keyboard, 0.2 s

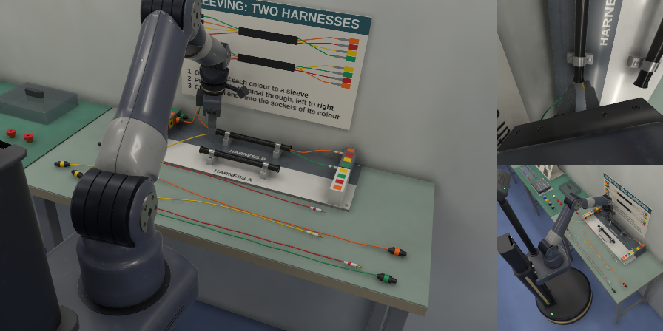R -68 643 1155, -2 100 9, -1 9 -100, 18. Base. Camera 691, 3 55 83, 100 -6 0

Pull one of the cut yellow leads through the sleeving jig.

> a1 r5 s1
